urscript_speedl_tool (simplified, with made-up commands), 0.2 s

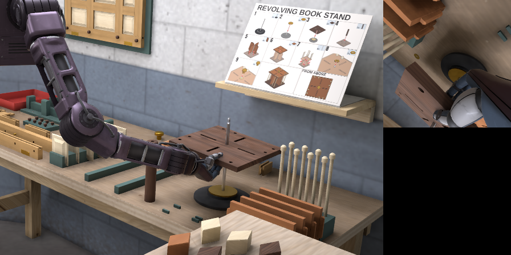R 114 532 1560, 57 -29 77, 17 96 23, 11, tips 15 25 105, 16 48 103, 1 48 103, -10 47 101, -23 52 91. Base. Camera 696, 2 27 96, 100 -6 0

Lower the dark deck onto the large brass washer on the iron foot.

speedl(in_tool([0.001, 0.158, -0.050, -0.24, 0.03, 0.00]), a=5)
rq_move(255)
set_thumb([0.000, 0.000, 0.000])
set_index([0.000, 0.000, 0.000])
set_middle([0.000, 0.000, 0.000])
set_ring([0.000, 0.000, 0.000])
set_little([0.000, 0.000, 0.000])
set_base([0.000, 0.000, 0.00])
